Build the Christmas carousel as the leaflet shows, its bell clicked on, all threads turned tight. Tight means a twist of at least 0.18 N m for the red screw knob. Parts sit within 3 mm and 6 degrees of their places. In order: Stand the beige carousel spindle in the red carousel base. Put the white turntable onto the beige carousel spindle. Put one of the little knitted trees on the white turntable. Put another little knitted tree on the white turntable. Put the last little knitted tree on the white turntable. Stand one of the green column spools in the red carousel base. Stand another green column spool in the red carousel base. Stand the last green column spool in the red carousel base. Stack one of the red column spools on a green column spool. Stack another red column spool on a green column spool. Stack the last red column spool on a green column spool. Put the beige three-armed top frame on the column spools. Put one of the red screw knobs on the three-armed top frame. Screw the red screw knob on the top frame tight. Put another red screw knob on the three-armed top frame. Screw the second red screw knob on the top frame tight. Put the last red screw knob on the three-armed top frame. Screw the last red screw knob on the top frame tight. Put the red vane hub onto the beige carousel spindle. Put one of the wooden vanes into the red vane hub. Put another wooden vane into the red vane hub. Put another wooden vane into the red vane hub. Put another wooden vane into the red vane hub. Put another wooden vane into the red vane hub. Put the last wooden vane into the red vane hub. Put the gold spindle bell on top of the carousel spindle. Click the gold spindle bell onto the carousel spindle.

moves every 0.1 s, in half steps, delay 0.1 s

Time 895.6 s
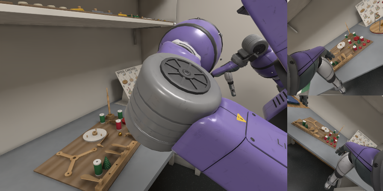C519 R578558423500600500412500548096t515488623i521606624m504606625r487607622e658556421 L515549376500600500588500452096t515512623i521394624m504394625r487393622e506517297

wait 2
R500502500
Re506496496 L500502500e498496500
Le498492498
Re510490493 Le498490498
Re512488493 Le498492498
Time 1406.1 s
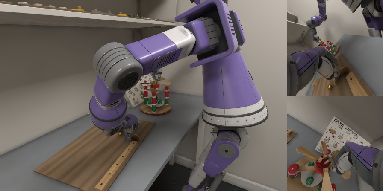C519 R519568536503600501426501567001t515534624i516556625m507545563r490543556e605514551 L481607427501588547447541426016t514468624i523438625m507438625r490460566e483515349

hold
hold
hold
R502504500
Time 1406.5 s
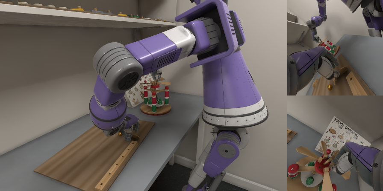C519 R519568536502600501426501567001t515534624i516556625m507545563r490543556e605514551 L481607427501588547447541426016t514468624i523438625m507438625r490460566e483515349

R502510500t502512496i501490497
R500514500
R500514500
R500508500500498500500
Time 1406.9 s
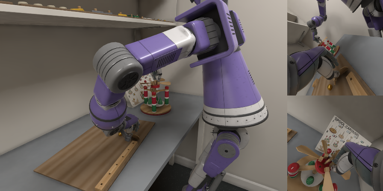C519 R519571536503600501426501567001t516535624i516557626m507545563r490543556e605515551 L481607427501588547447541426016t514468624i523438625m507438625r490460566e483515349

hold
hold
L506516508502498500500
L511532515
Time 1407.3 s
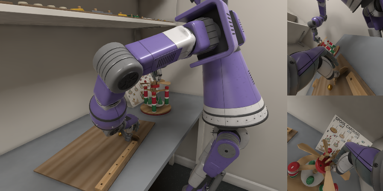C519 R519571536503600501425501567001t516535624i516557626m507545563r490543556e605515551 L481607427501588548447541426016t514468624i523438625m507438625r490460566e483516349

Ri502488496 L511538515
L509534513
L506520508
L502506502
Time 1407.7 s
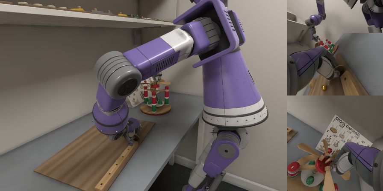C519 R519571536503600501425501567001t516535624i516557626m507545563r490543556e605515551 L484615431501588548448542426016t514468624i523438625m507438625r490460566e482521353

hold
hold
Rt501508498i502491497 Lt501497500i500502500m500503500
Rt500503499i500497499 Lt501495500i500504500m500506500
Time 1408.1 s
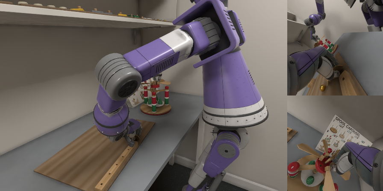C519 R519571536502600501425501567001t516535624i516557626m507545563r490543556e605515551 L484615431501588548448541426016t514468624i523438625m507438625r490460566e482521353

Rt500499500i500501500 Li500504500
Rt500499500 Lt500496500i500504500m500506500
Rt500498500i500502500 Lt500496500i500504500m500506500
Rt500498500i499502500 Lt500496500i500504500m500506500
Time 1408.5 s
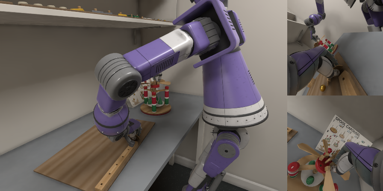C519 R519571536503600501425501567004t515533624i516559626m507545563r490543556e605515551 L484615431501588548448541426005t515463624i523443625m507445626r490460566e482521353

Rt500497500i499503500 Lt500496500i500505500
Rt500498500i499504500m500500502r500499502 Lt500501500i500505500m499501499
Rt500499500m500497504r500498506 Lt500497499i500501500m499503499
Ri500502499m500499507r500497507 Lt500492497i499502499m499505498r500500498
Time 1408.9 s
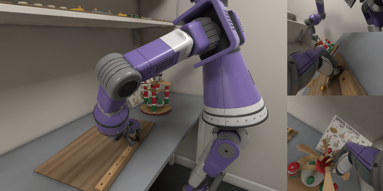C519 R519571536503600501425501567008t515531624i515562626m507545564r490543557e605515551 L484615431501588548448541426001t515463625i524447626m506448626r490460566e482521353

Ri500500499m500500504r500498506 Lt501486495i499502498m500506497r500500497
Rm500500503r500499504 Li499504498m500506497
Rm499500502 Li499505498r500500497
Lr500500497
